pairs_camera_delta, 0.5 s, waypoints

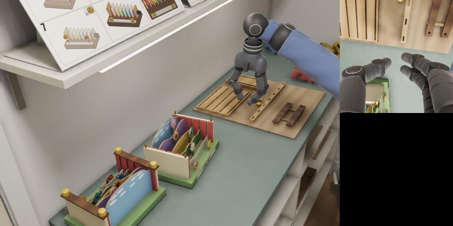R 271 -60 1282, 2 81 58, 85 30 -44, 19, tips 0 -22 177, 15 19 178, -15 20 178. Base. Camera 1595, -7 -85 -52

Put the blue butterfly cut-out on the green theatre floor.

position x=+95 y=-60 z=+104 rotation rx=-5.1 ry=+5.6 rz=-2.2 thumb thumb_x=+0 thumb_y=+0 thumb_z=+0 index index_x=+0 index_y=+0 index_z=+0 middle middle_x=+0 middle_y=+0 middle_z=+0 | base forward=+0 left=+0 turn_left=+0.0
